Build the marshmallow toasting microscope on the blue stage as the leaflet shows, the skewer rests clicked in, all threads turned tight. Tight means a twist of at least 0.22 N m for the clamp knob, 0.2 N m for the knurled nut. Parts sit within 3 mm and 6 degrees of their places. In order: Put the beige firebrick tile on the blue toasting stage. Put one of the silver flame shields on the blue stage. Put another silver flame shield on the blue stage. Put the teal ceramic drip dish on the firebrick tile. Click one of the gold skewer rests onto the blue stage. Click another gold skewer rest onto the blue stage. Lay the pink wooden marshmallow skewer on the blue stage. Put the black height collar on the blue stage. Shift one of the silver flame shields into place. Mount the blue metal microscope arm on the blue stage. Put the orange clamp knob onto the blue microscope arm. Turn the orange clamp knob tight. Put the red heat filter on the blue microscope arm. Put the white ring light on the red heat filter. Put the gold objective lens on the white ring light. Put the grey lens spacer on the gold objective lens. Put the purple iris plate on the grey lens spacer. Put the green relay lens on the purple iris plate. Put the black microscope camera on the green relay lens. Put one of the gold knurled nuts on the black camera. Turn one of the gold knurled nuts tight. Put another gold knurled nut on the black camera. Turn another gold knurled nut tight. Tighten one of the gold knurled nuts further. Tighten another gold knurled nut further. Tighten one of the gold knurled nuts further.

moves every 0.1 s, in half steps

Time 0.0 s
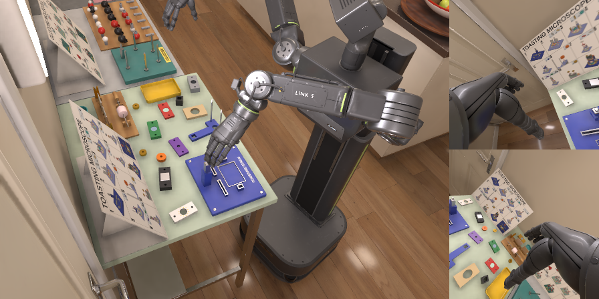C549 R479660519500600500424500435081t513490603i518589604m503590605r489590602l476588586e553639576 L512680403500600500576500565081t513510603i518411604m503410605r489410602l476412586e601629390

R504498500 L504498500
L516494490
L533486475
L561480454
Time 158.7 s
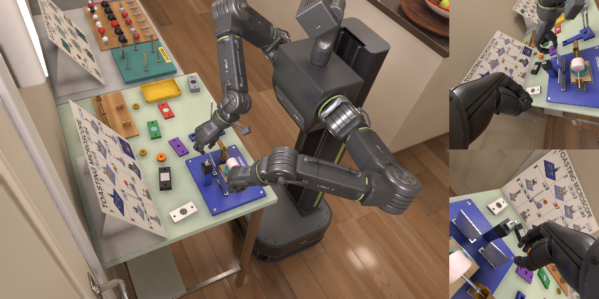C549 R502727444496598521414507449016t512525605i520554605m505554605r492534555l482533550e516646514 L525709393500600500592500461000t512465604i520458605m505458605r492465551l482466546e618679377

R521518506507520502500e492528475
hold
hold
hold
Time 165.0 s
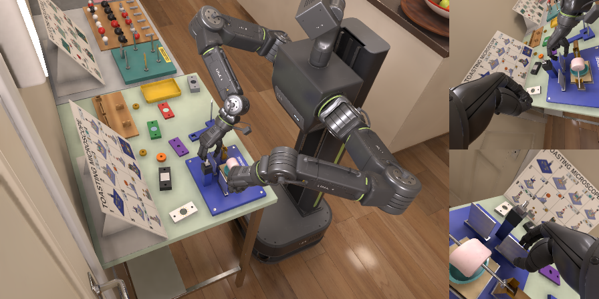C549 R506741446501600491415496448027t512520605i520560605m506560605r492535552l482533547e498665526 L525709393500600500592500461000t512465604i520458605m505458605r492465551l482466546e618680377

Rt500489500i500510500l501499502
Rr500500502
Rl500500501
Rm499500500l500500501
R501494504r500499501
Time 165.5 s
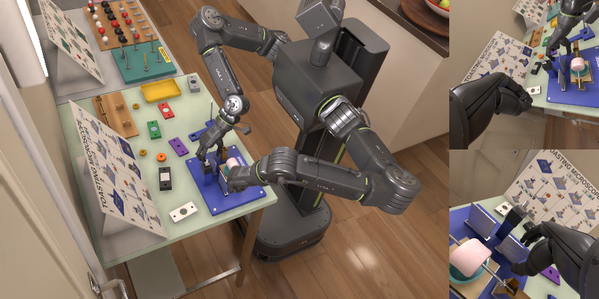C549 R506741446501600491415496448043t512511605i520567605m506567605r492535554l482532549e498665526 L525709393500600500592500461000t512465604i520458605m505458605r492465551l482466546e618680377

R499470504l500501501
R500444506500496500500
R499426517500484500500r500500501
R499424530501470502500r500500501
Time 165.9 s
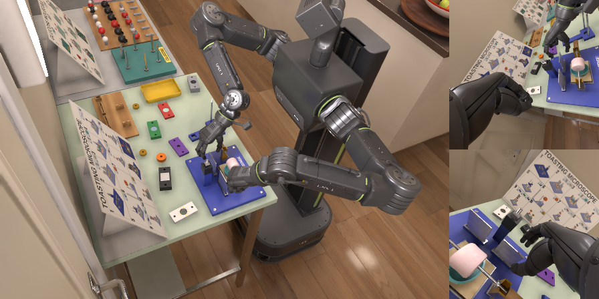C549 R505734447501600491416496446043t512511605i520567605m505567605r492534555l482533550e499662529 L525709393500600500592500461000t512465604i520458605m505458605r492465551l482466546e618680377

R496440541501460502500
R496462547503454501500e493490586
R497484549502452499500e491502585
R497498549502450499500
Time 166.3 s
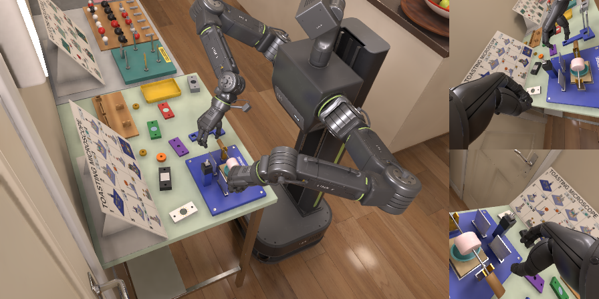C549 R505727454502600493431496428043t512511605i520567605m505567605r492534556l482533550e498659542 L525709393500600500592500461000t512465604i520458605m505458605r492465551l482466546e618680377

R497506549503450501500
R497512551503450501500
R495516552503450501500
R495520552503450501500
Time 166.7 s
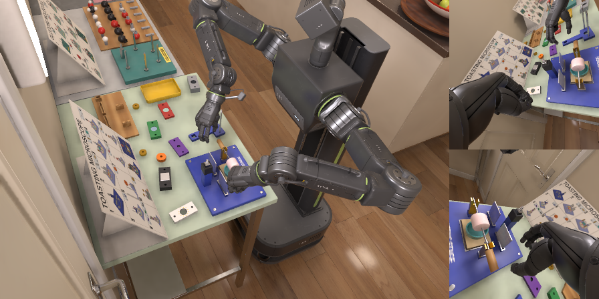C549 R504728461503600495453497412043t512511605i520567605m505567605r492534556l482533550e496663555 L525709393500600500592500461000t512465604i520458605m505458605r492465551l482466546e618680377

R497524551503450501500
R497526551503450501500e499526557
R497526549503450501500e500526552
R497526549503450501500e501530550
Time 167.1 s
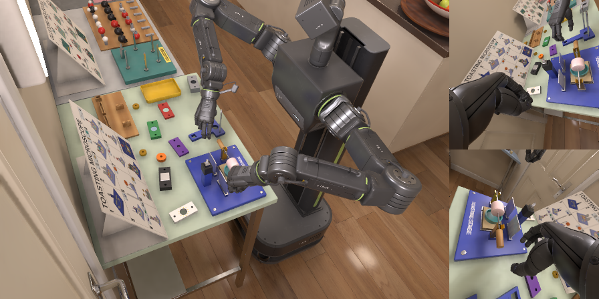C549 R503732469503600497479498402043t512511605i520567605m505567605r492534556l482533550e496667564 L525709393500600500592500461000t512465604i520458605m505458605r492465551l482466546e618679377

R497528549501450502500e500538548
R497528549501448502500
R497528549501448502500
R497526549501448502500
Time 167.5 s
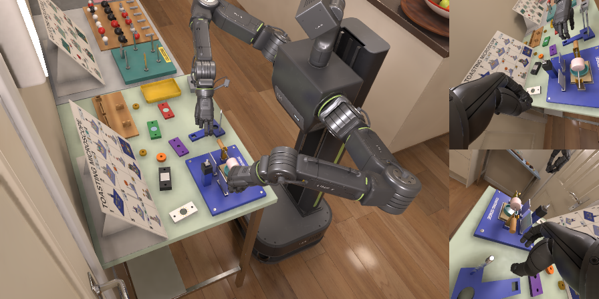C549 R503737477503600498506498400043t512511605i520567605m505567605r492534556l482533550e496674572 L525709393500600500592500461000t512465604i520458605m505458605r492465551l482466546e618680377

R497528551501448504500
R497528551499448504500
R497528551499448504500
R498530549501450502500
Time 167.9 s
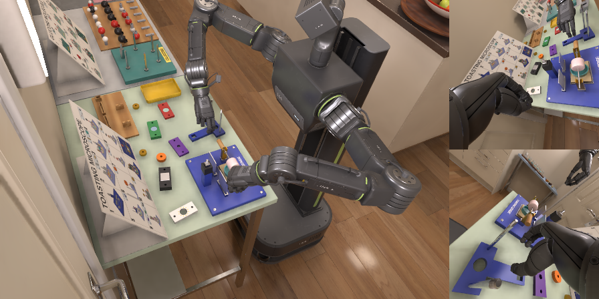C549 R502741485501600499534499406043t512511605i520567605m505567605r492534556l482533550e496682578 L525709393500600500592500461000t512465604i520458605m505458605r492465551l482466546e618680377

R497534543501458502500e500532515
R500536534501466502500e499522504
R498528521501478502500
hold
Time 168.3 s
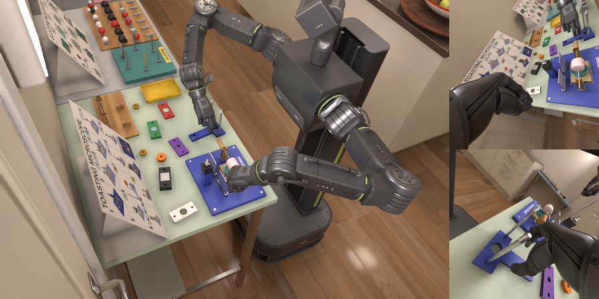C549 R501747490500600499552499415043t512511605i520567605m505567605r492534556l482533550e496687581 L525709393500600500592500461000t512465604i520458605m505458605r492465551l482466546e618680377

hold
hold
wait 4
R502500499
hold
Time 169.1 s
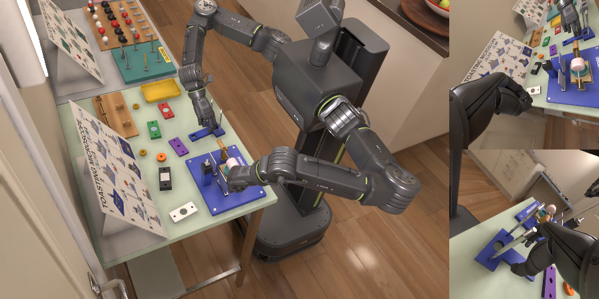C549 R501748491500600500554500416043t512511605i520567605m505567605r492534556l482533550e496687580 L525709393500600500592500461000t512465604i520458605m505458605r492465551l482466546e618680377

hold
hold
R503516501
R503534503
R503546503
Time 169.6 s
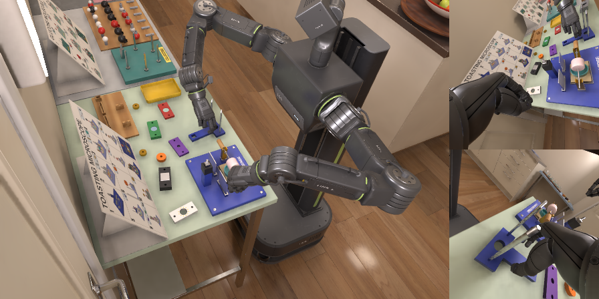C549 R501750491500600500554500416043t512511605i520567605m505567605r492534556l482533550e496688580 L525709393500600500592500461000t512465604i520458605m505458605r492465551l482466546e618680377

R503548501
R503534501
hold
hold
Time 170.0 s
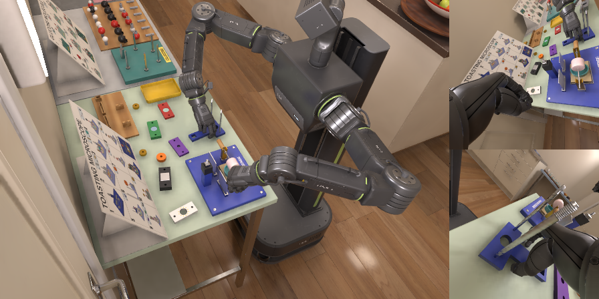C549 R502756491500600500554500416043t512511605i520567605m505567605r492534556l482533550e495691579 L525709393500600500592500461000t512465604i520458605m505458605r492465551l482466546e618680377

hold
hold
Rt500503500i500497500m500497500
Rt500505500i500495500m500495500
hold
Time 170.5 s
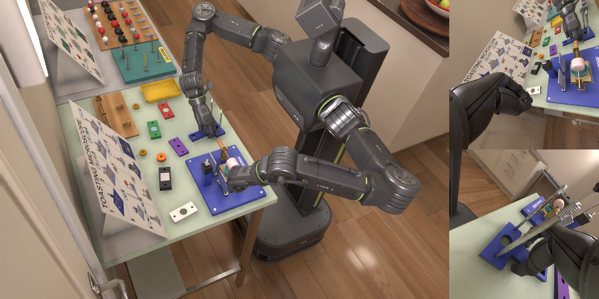C549 R502756491500600500554500416040t512512605i520565605m505564605r492534556l482533550e495691579 L525709393500600500592500461000t512465604i520458605m505458605r492465551l482466546e618680377

Rt500505500i500495500m500495500
R501500502500500500500t501505500i500495500m500495500
Ri500496500m500495500
Rt500505500i500496500m500495500
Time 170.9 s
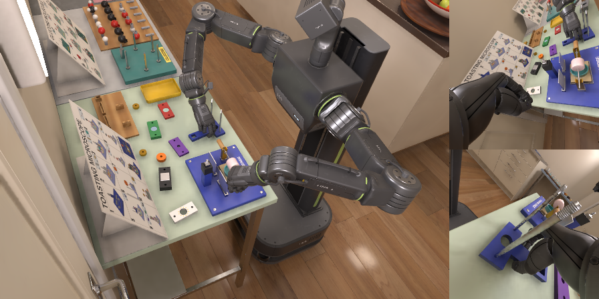C549 R502756491500600500554500416030t512516605i520559605m505559605r492534556l482533550e495690579 L525709393500600500592500461000t512465604i520458605m505458605r492465551l482466546e618680377

Rt500505500i500495500m500501500
Rt500501500
Rt501508499i499498500m500496499
Rt502519495i499493498m500490497r500500498l500500498
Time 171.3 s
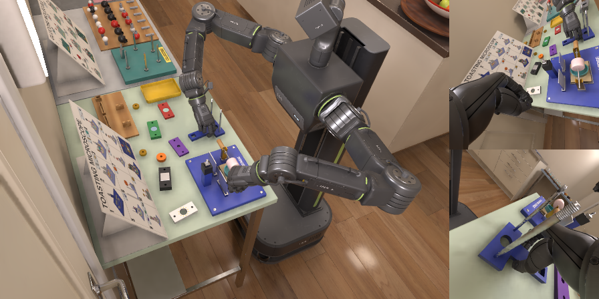C549 R502756491500600500554500416027t513517605i520557606m505557605r492534556l482533550e495690579 L525709393500600500592500461000t512465604i520458605m505458605r492465551l482466546e618680377

Rt503529490i498487496m500486495l501500498
R502496499t503531488i498486495m500486494r500500497
R502472499t503531489i498485495m499485494l501500498
R503444497r500500498
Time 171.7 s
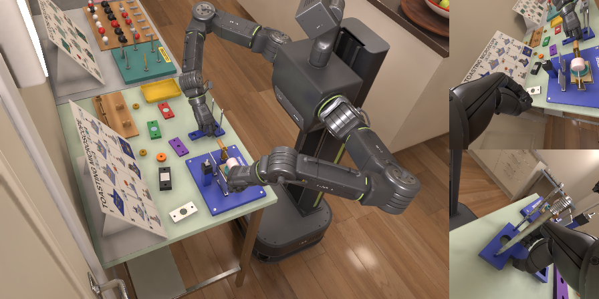C549 R502754491500600500554500416025t513519605i519557605m505557605r492534553l483533547e495690579 L525709393500600500592500461000t512465604i520458605m505458605r492465551l482466546e618680377

R507412483500502500500r500500498l500500498e502460493
R511398463r500500498l500500498e495448472
R519396433502504499500e486440442
R525406411501506497500r500500498l500500498e481444418
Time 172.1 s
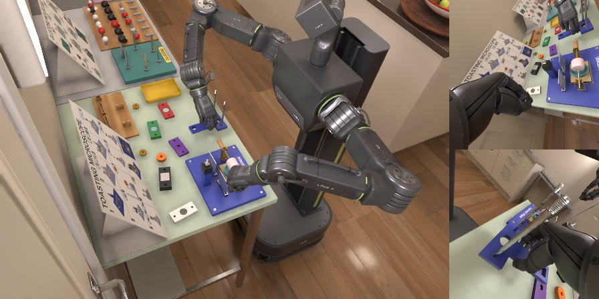C549 R503739484500600501553500415025t513519605i519557605m504556605r492534550l482533545e495683576 L525709393500600500592500461000t512465604i520458605m505458605r492465551l482466546e618680377

R529416392501508497500e481444397
R533422383501508496500e484448388
R535426378501510496500t502530488r500501498l500501499e490450382
R535428376e499452377
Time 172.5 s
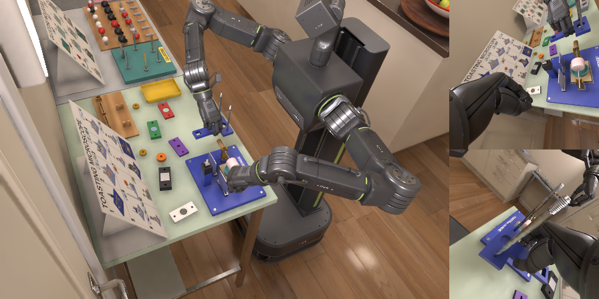C549 R508727465502600502549501413025t513519605i519557605m504556605r492534548l482534544e492674560 L525709393500600500592500461000t512465604i520458605m505458605r492465551l482466546e618679377

R537428375499510498500
R535428376499510498500
R535432376499510498500
R532444381499508496500t502530489i499484495r499501499l500501499e526474383
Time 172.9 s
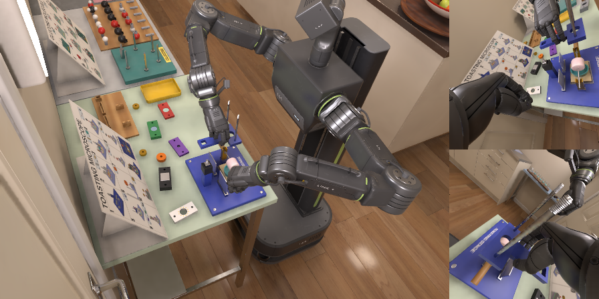C549 R513716445504600503545501411025t512520604i519557605m504557605r492535548l482534543e494668540 L525709393500600500592500461000t512465604i520458605m505458605r492465551l482466546e618680377

R526484408499506498500
R519522440497506499500
R510534472
hold
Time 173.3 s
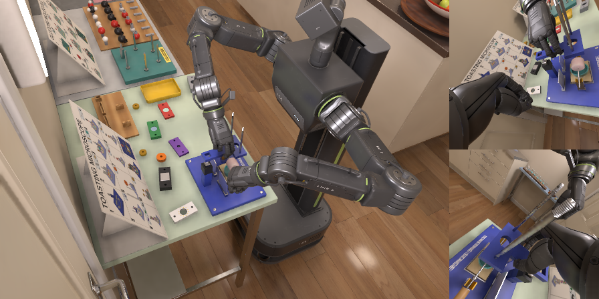C549 R516718435505600503542500409025t512519604i521556605m505557605r491536547l482535542e496667528 L525709393500600500592500461000t512465604i520458605m505458605r492465551l482466546e618680377

R500510500
hold
hold
hold
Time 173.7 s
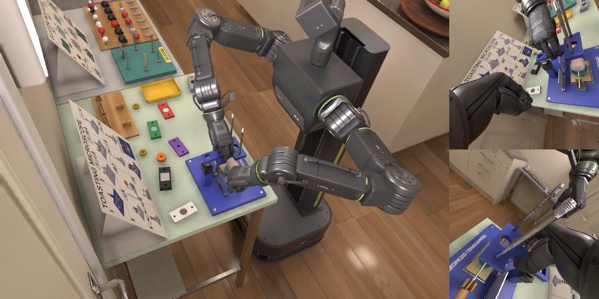C549 R516719435505600502542500409025t512519604i521556605m505557605r491536547l482535542e496667528 L525709393500600500592500461000t512465604i520458605m505458605r492465551l482466546e618680377

R501512504498500501500
R501524504497502503500
R501532504
R501532504
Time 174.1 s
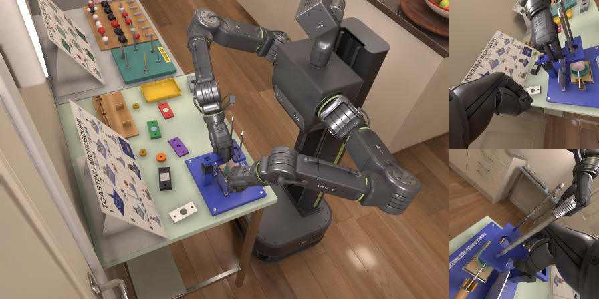C549 R516723435504600501541499409025t512519604i521556605m505557605r491536547l482535542e496668528 L525709393500600500592500461000t512465604i520458605m505458605r492465551l482466546e618680377

R501528502t504530489r500501500
R503524501498500501500
R503520503497500505500
R504516505495500510500
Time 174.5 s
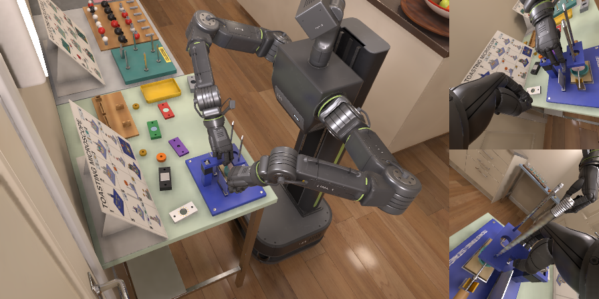C549 R516727435502600500541499409025t512519604i521556605m505557605r491536547l482535542e495670528 L525709393500600500592500461000t512465604i520458605m505458605r492465551l482466546e618680377

R502512506494500514500e507480502
R502508506492500515500e509476501
R503506503493500513500
hold
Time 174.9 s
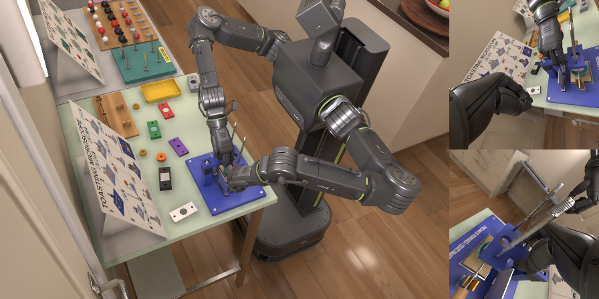C549 R516728435495600496541499409025t512519604i521556605m505557605r491536547l482535542e496667528 L525709393500600500592500461000t512465604i520458605m505458605r492465551l482466546e618679377

R501502504
hold
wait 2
Rt502516496i498492498m500492497
Rt500499500i500499500m500499500
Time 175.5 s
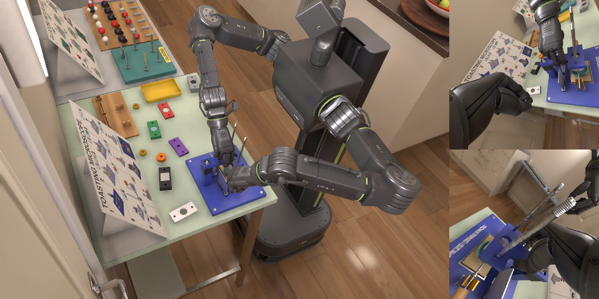C549 R516729435494600496541499409025t512519605i520557605m505557605r491536547l482535542e496666528 L525709393500600500592500461000t512465604i520458605m505458605r492465551l482466546e618679377

R501502502i500501500m500501500
Rt500499500i501502500m500501500
Rt500499500i500502500m500502500
Rt500498500i500503500m500503500
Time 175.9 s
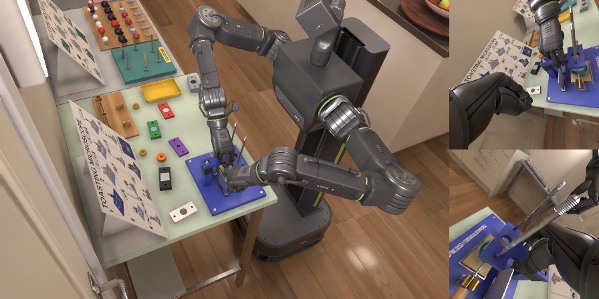C549 R516729435494600496541499409030t512516605i521559606m505559605r491536547l482535542e496666528 L525709393500600500592500461000t512465604i520458605m505458605r492465551l482466546e618679377

Rt501493500i500507500m500508500r500498502l500499503
Rt501493500i500508500m500508500r500499502
Rt501495500i499506500r500498505l501498505
R501498504t500499500r500500504l500499502
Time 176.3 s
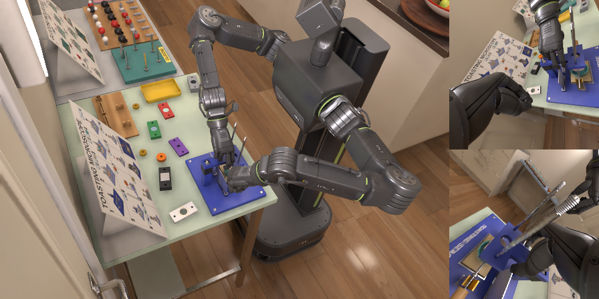C549 R516729435494600496541499409045t513510605i520567606m505567605r491534551l482533547e496666528 L525709393500600500592500461000t512465604i520458605m505458605r492465551l482466546e618679377

Rr500500503l500500501
Rr500500502l500500501
hold
Rr500500502
R501500502l501500501
Rl501500501
R501486502l500500501
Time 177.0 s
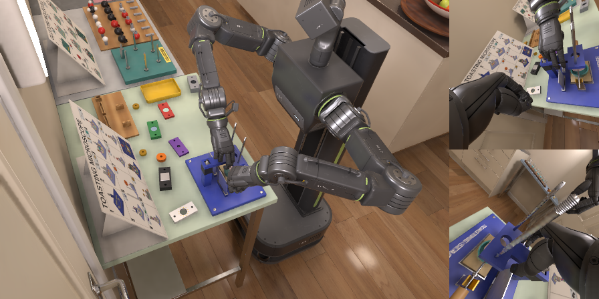C549 R516729435494600496541499409045t513510605i520568606m505568605r491535555l482533549e496666528 L525709393500600500592500461000t512465604i520458605m505458605r492465551l482466546e618679377

R501460504r500499501l500500501
R501428504l500500501
R501404504e512470511
R490406507e509476514
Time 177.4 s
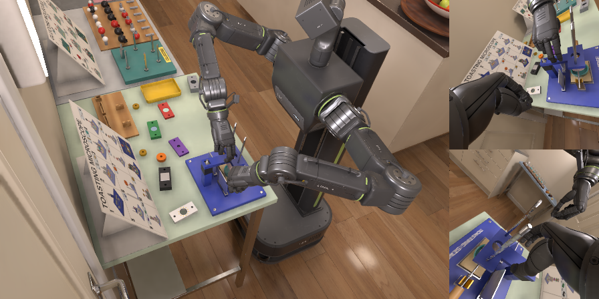C549 R516718435494600496541499409045t513510605i520568606m505568605r491534556l482533550e497663530 L525709393500600500592500461000t512465604i520458605m505458605r492465551l482466546e618679377

R467430515501500497500e500492519
R439472525
R415516535503498497500
R400548542501498497500
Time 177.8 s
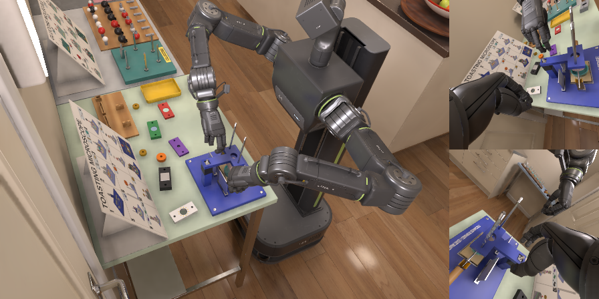C549 R506714439495600497542499409045t513510605i520568606m505568605r491534556l482533550e496664534 L525709393500600500592500461000t512465604i520458605m505458605r492465551l482466546e618679377

R392566544501498497500
R391574547503498497500e473566527
R389576547
R389576547503500497500
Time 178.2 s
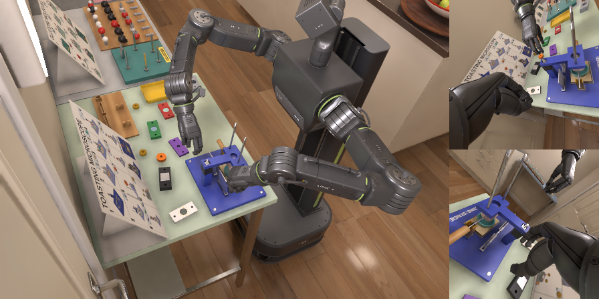C549 R488726445497600498543500410045t513510605i520568606m505568605r491534556l482533550e491675539 L525709393500600500592500461000t512465604i520458605m505458605r492465551l482466546e618680377

R388576545503500497500
R388576545
R388576545501498497500
R400572542
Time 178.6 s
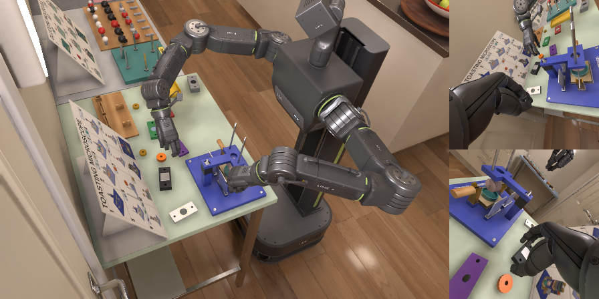C549 R471738452500600499543500410045t513510605i520568606m505568605r491534556l482533550e489686540 L525709393500600500592500461000t512465604i520458605m505458605r492465551l482466546e618680377

R421568535502498499500e496550480
R447554525e498534482
hold
R490514507
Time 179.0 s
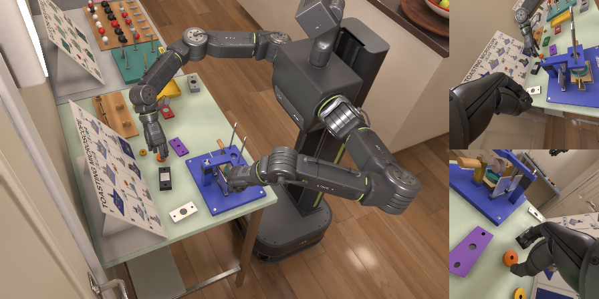C549 R462746456500600500544500410045t513510605i520568606m505568605r491534556l482533550e488693538 L525709393500600500592500461000t512465604i520458605m505458605r492465551l482466546e618680377

hold
hold
hold
R503516501500502500500
R503534501
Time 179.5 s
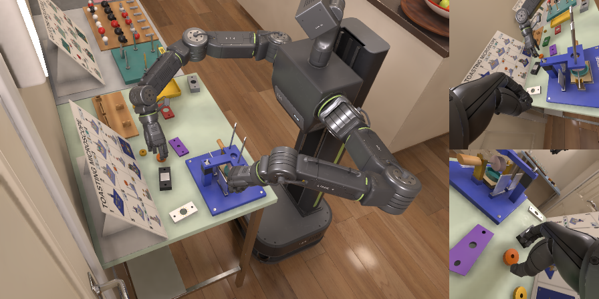C549 R462747456500600500543500410045t513510605i520568606m505568605r491534556l482533550e488693538 L525709393500600500592500461000t512465604i520458605m505458605r492465551l482466546e618680377

R503548501
R501550504
R501536504
hold
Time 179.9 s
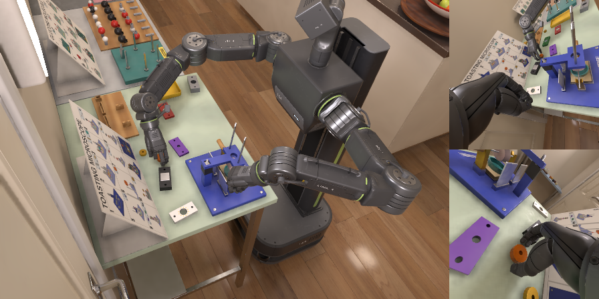C549 R462755456500600500543500410045t513510605i520568606m505568605r491534556l482533550e488697538 L525709393500600500592500461000t512465604i520458605m505458605r492465551l482466546e618680377

hold
R503500501
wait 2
Rt500505500i500495500m501495500
hold
